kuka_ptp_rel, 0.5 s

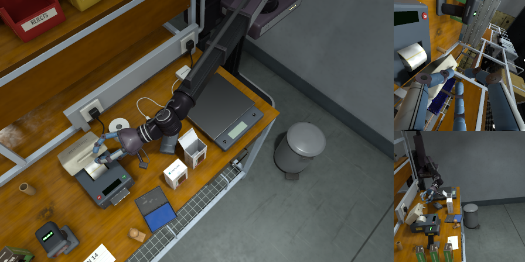R joints 73 163 197 -66 -42 78, 193 -985 232, -36 -89 -28, -22 -21 95, 25, tips 0 -20 147, 18 10 147, -18 10 147. Torso joints 750. Camera 650 -1013 1090, -32 33 -89, 70 72 1

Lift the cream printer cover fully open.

PTP_REL {A1 0.35, A2 0.0, A3 0.0, A4 0.80, A5 0.70, A6 -0.69}
GRIP(24.9)
